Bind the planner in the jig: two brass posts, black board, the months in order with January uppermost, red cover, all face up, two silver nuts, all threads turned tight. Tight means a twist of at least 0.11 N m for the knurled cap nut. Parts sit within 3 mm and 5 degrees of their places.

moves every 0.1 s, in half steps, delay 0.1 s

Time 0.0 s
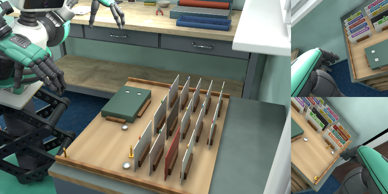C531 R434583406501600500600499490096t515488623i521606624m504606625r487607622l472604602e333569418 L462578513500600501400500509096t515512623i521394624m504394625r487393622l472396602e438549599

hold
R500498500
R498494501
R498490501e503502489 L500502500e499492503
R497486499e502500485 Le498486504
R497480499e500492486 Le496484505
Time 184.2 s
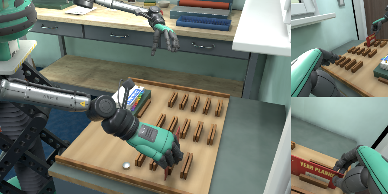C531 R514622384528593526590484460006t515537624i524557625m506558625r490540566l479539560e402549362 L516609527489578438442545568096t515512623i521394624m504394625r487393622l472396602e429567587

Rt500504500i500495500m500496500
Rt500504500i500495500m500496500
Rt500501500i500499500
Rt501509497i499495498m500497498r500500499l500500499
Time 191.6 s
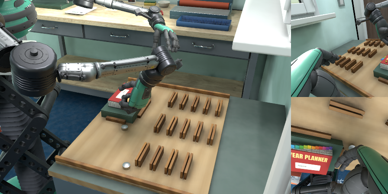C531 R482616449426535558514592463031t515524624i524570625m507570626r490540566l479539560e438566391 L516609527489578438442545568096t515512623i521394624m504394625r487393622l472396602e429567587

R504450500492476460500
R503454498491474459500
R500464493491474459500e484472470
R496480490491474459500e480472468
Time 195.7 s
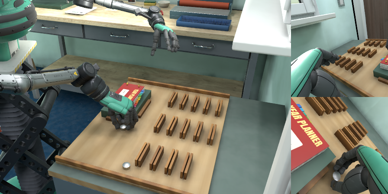C531 R483638437504600500600496499018t515528625i524561625m507561625r490540566l479539560e412560369 L516609527489578438442546568096t515512623i521394624m504394625r487393622l472396602e429567587

R502492499i500501500r500500501
R502474499t501506498i500499499m500497499r499500500
R501446502t500509498i499495499m500494498r500500497l501501498
R500420504499496498500t500507498i499495499r500500497
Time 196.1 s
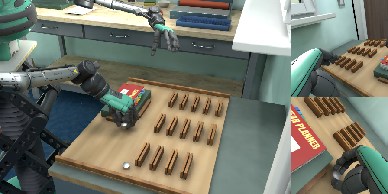C531 R483634437504600500600496499015t515531624i524562625m506561625r490540565l479539559e412560368 L516609527488578438442545568096t515512623i521394624m504394625r487393622l472396602e429567587

R500422512500482500500t500508498m500495498r500500497l501500497
R499444522500462500500t500507498m500497498r500500497l500500498
R499468529500450500500t500506498i500498499r500500497l500500498
R500484531500448500500t500505499m500498499r500500497l500500498
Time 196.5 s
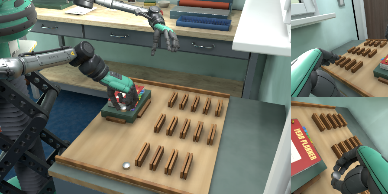C531 R483620441505600501598495519015t515530624i523560625m506560625r490540561l479540555e410554366 L516609527489578438442546568096t515512623i521394624m504394625r487393622l472396602e429567587

R500490531501448502500m500497499r500501498l500501498
R499490532501446502500t500509498i499496499m500496499r500501498
R498490530500446500500r500501498l500501498
R500492531502446499500
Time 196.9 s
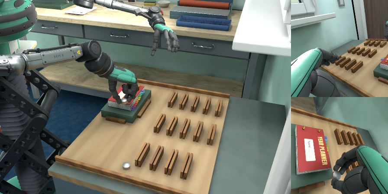C531 R483617448503600502583496555015t515531624i524560625m506561625r490541559l479541553e411552366 L516609527489578438442545568096t515512623i521394624m504394625r487393622l472396602e429567587

R500492531502446499500t500507498r499501498l500501499e524496511
R500490531500446500500i500497500m500497499
R500490531500448500500t500505499r500501500
R499492532500448500500i499498499l501500501
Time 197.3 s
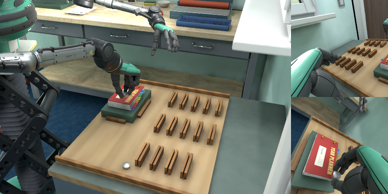C531 R483615454503600503555496584015t515531624i524560625m506561625r490542557l478542552e416551368 L516609527489578438442545568096t515512623i521394624m504394625r487393622l472396602e429567587

R499490532500446500500t500504499i499499499m500498499r500500502l501499502
R497492533500446500500t500503499r500499502
R499494532500446500500r500499503l500499502
R500494531500446500500t500504499m500497499l500499502
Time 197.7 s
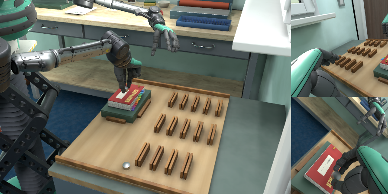C531 R483614461501600504518496598016t514530624i523561625m506561625r490542559l479541553e423554373 L516609527489578438442545568096t515512623i521394624m504394625r487393622l472396602e429567587

R500496531500446500500t500507498i500497499r500500501l500500501
R499498532500446500500t500509498i500496499m500496498r500501498l500501499e548510546
R499500532500448500500l500501498e547506548
R500500531500448500500m500495498r500501497l500501498
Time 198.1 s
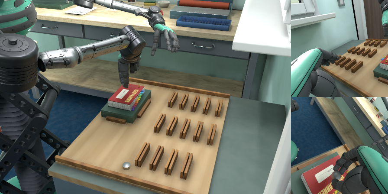C531 R483613468500600504478496597015t514530624i524560625m506561625r490542559l478541554e433558382 L516609527489578438442545568096t515512623i521394624m504394625r487393622l472396602e429567587

R500498531500448500500l500501498
R500498533500448500500t501507498m500496499r499501498
R501500532500446500500i499498499m500497499
R500500531500446500500t500506499l501499500
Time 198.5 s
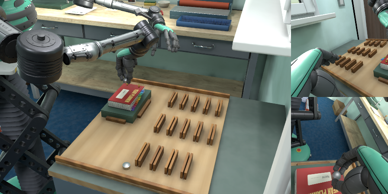C531 R483613475498600504442496581015t514530624i524560625m506561625r490543557l478542552e443560394 L516609527489578438442545568096t515512623i521394624m504394625r487393622l472396602e429567587

R499500532499448498500t500505499r500499501l501499501
R499498532499448498500t500506499e532490570
R500498531500448500500e529488572
R500498531500450500500e523490573
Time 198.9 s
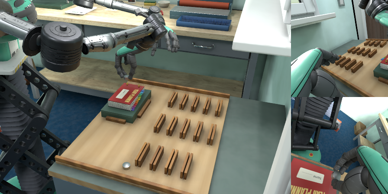C531 R483613482497600503414496552015t514530625i523560625m506560625r490542558l478541552e450559409 L516609527489578438442545568096t515512623i521394624m504394625r487393622l472396602e429567587

R500506526499460498500
R501518516499474498500t500505499i500498500m500498499r500500501l500500501
R500522507500486500500
R499512503t500504499r500500502
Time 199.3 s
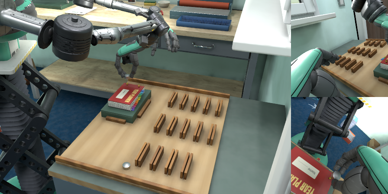C531 R483616486497600501404497528015t514530625i524560625m506561625r490542558l478541553e454558422 L516609527489578438442546568096t515512623i521394624m504394625r487393622l472396602e429567587

Ri500499499l501499501
R499500498499500498500t500503500m500499500r500499502l501499502
Rr500499502
Rt501504499m500498499
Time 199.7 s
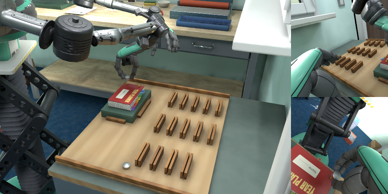C531 R483617486497600501404497526016t514530625i524560625m506561625r490541561l479540555e454559423 L516609527489578438442545568096t515512623i521394624m504394625r487393622l472396602e429567587

Ri499499500m500498499l500500501
R498502501502500499500t501502499i500500501r500500501
R497508502503500493500t500503499i500499500l500500501
R496514500504500491500t500504499i500497499m500497499
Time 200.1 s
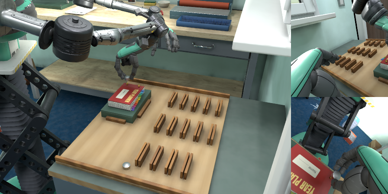C531 R483617487498600502404498526016t515530625i524561625m506561625r490541562l478540556e454559423 L516609527489578438442545568096t515512623i521394624m504394625r487393622l472396602e429567587

R496516500502500492500r500500499l501500500
R497514499501500494500t500505499l501500499
R499510498t500506498r500500498l500500498
R500510500
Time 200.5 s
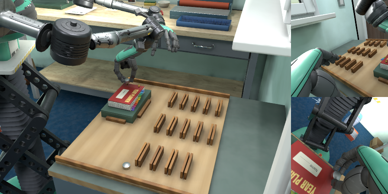C531 R482620487504600503404503526015t515530625i524560625m506560625r490541561l479540556e453560420 L516609527489578438442545568096t515512623i521394624m504394625r487393622l472396602e429567587

R500510500t500506499r500501498l500501499
R500508500t500508498i499497499m500496498l501501499
Rt500510498i499496499m500495498r500501498l501501498
Rt500509498r500501497
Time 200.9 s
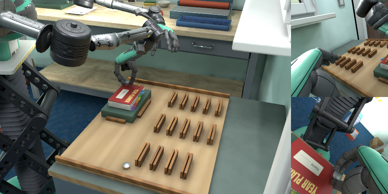C531 R482622487504600503404503526015t515530624i524560625m506560625r490542559l479541554e453561420 L516609527489578438442545568096t515512623i521394624m504394625r487393622l472396602e429567587

Rt500508498i499497499m500496499l500501498
Rt500507498m500497499
R498500501500512500500t500506499i499498500
R498500501500532500500t500505499i500499500m500498499r500500501l500499501
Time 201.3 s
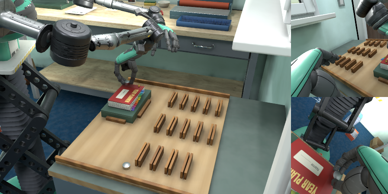C531 R482622487504600503404503527015t515530624i523560625m506560625r490543557l478542552e453561420 L516609527489578438442545568096t515512623i521394624m504394625r487393622l472396602e429567587

R500500500500558500500r500499502e487504449
R500502500502582499500t501504499r500499502l501499502
R500500500502596499500t501503499r500499502l501499502
R498500501500602500500m500498500r500500502l501499502e464502416
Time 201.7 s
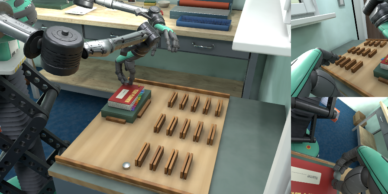C531 R482622487505600501428503570016t514530625i524560625m507561625r490542559l479541553e450563410 L516609527489578438442545568096t515512623i521394624m504394625r487393622l472396602e429567587

R498500501500602500500r500500502
R500500500502600499500t501506499i499498499m500497499l500500501
R500500500502596499500m500496498r500500499l500501500
R498500501502592499500l500501499
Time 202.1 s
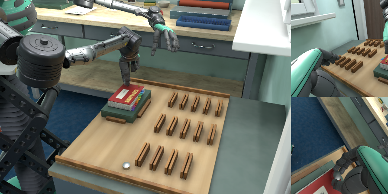C531 R483622487504600497495503600015t514530624i523560625m507561625r490541561l479540555e442562395 L516609527489578438442545568096t515512623i521394624m504394625r487393622l472396602e429567587

R498502501500590500500t501506499
R500500500500590500500r499500499l500500499
R501500502499592498500
R501500502499598498500
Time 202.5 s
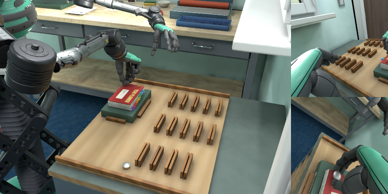C531 R482622487501600496559503581015t514530625i523560625m507561625r490541559l478541554e438563390 L516609527489578438442545568096t515512623i521394624m504394625r487393622l472396602e429567587

R501500502499602498500t502505499i500498500m499497499
R503500501499604498500
R503500501499604498500
R503500501497602499500t501504499i500499500r500500501l501500501
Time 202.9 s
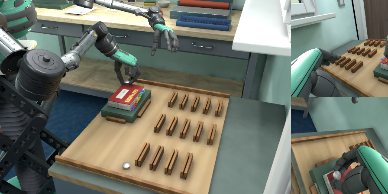C531 R483622487498600497598502519015t514530625i523560625m506561625r490541559l478541554e439572398 L516609527489578438442545568096t515512623i521394624m504394625r487393622l472396602e429567587

R500500500497602499500t501503499m500498499e514536593
R498500501497590499500m500499500r500500502l501499502
R498500501498576501500r500500502e507518571
R497502502498568504500t501504499m500497499e539464554
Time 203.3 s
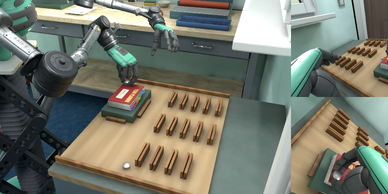C531 R483622487497600499587503451016t514530624i524560625m506562625r490541561l479540555e441581415 L516609527489578438442545568096t515512623i521394624m504394625r487393622l472396602e429567587

R498500501497560502500t501504499e559418541
R501498497496554500500t501505499i499498499m500496498r500500499e550418535
R501498497498536501500i499497499l500501499e528450525
Rt501506499m500495499r500500498l500501498
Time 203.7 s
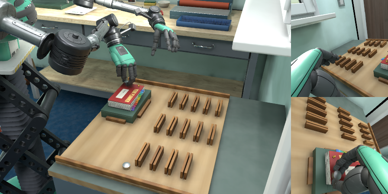C531 R483623487496600500559503420015t514530624i523560625m506561625r490541561l479540556e450569424 L516609527489578438442545568096t515512623i521394624m504394625r487393622l472396602e429567587

Rt502507499i500496499m500495499r500501498
R499498498498500501500r500501498l500501498
Rt501506498i500498499m500497498r500501498
Rt500504499m500498499r500500499
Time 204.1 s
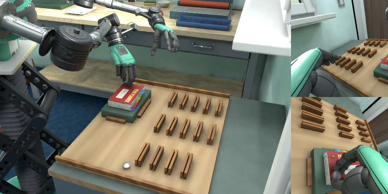C531 R483622487496600500557503418015t515530625i524560625m506561625r490542559l478541553e451567425 L516609527489578438442545568096t515512623i521394624m504394625r487393622l472396602e429567587

Rt500503499i499499499l501499500
R498498501498500494500t500501500i500499500m500499500l500500501
R498498504496500486500t501500500i500500501m500499500e506486510
R496498505495500489500t500499500i500501500m500501500
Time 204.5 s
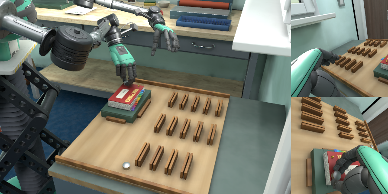C531 R482622487499600499557500418016t515530625i524561625m506562626r490542558l478541553e451567426 L516609527489578438442545568096t515512623i521394624m504394625r487393622l472396602e429567587

R498498504497498495500t500498500i500501500m500502500e508482505
R498498501500482500500t500497500i500502499l500500499e509476487
R499496498500462500500t500496500i500504500m500504500
R500496496500436500500
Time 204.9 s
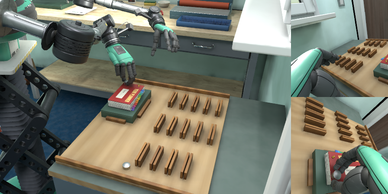C531 R482622488503600498565496424021t515527625i524563625m506564626r490542558l478541553e453563426 L516609527488578438442545568096t515512623i521394624m504394625r487393622l472396602e429567587

R498498497500414500500t500499500
R498498497501402502500r500500502l501500501e492456415
R498500497501398502500t500501500i500501500l501498503
R498500497500398500500l500499502e477456411
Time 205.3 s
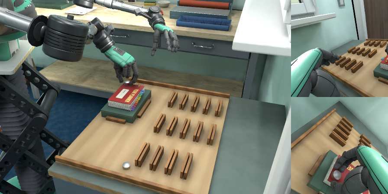C531 R482622487504600499598496479026t515525625i524566625m506567626r490542559l478541554e453555412 L516609527489578438442546568096t515512623i521394624m504394625r487393622l472396602e429567587

R498500497500398500500t500501500r500500502l500500502
R499498498501398502500l500500502e470458429
R501498497503398501500r500500502
R502498496503412501500r500500502l500500502e485450469
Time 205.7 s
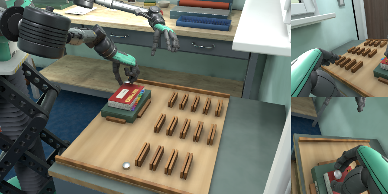C531 R482622487503600501585497553025t515526625i524567625m506567626r490542562l478540557e447546395 L516609527489578438442545568096t515512623i521394624m504394625r487393622l472396602e429567587

R501500497503432501500r500500502l501500502
R502498499501442502500r500500502
R503498501501446502500
R506498498502452499500m500500499r500499501l500499501e510462520
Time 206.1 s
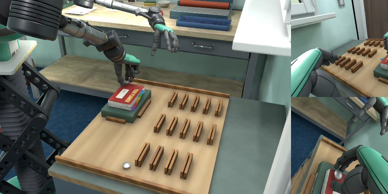C531 R482622486502600503547497588025t515526625i524567625m506567626r490542564l479540559e446536392 L516609527489578438442545568096t515512623i521394624m504394625r487393622l472396602e429567587

R506498498502458499500r500499501e502508503
R500500500500460500500e495548489
R500496500500458500500r500499501e492560484
R498504497498450501500e494576494
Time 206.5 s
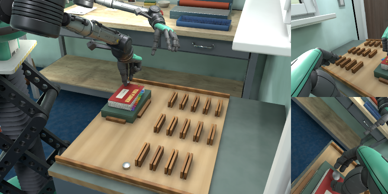C531 R482622487502600503518496598025t515526625i524567625m506567625r490541565l478539560e446535394 L516609527489578438442546567096t515512623i521394624m504394625r487393622l472396602e429566587

R502500499500430500500
R503498501501412502500
R501502502501400502500
R501500502502398499500e535520586
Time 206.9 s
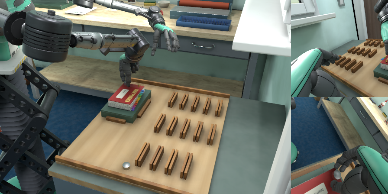C531 R483622486499600503463497593025t515526625i524567625m506567625r490540566l478539560e448549397 L516609527489578438442545568096t515512623i521394624m504394625r487393622l472396602e429567587

R501500502502398499500
R503502501499402498500
R501502502497420499500e519498587
R501502502497444499500
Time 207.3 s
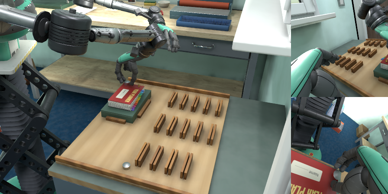C531 R483622487497600503411496545025t515526625i524567625m506567625r490540566l478539560e454553416 L516609527489578438442545568096t515512623i521394624m504394625r487393622l472396602e429567587

R502502499499470498500
hold
R501500497497498499500
hold
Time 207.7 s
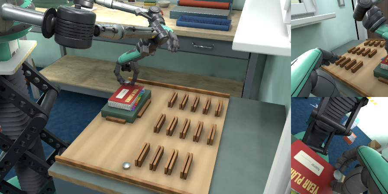C531 R483623487497600502404496527025t515526625i524567625m506567625r490540566l478539560e456553425 L516609527489578438442545568096t515512623i521394624m504394625r487393622l472396602e429567587

hold
hold
R500498500
R502496499
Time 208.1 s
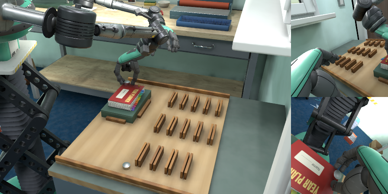C531 R483623487497600501404496526025t515526625i524567625m506567625r490540566l478539560e456552425 L516609527489578438442545568096t515512623i521394624m504394625r487393622l472396602e429567587

hold
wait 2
Rt500505500i500495500m500496500
R499498498
R499498498500502500500m500496501
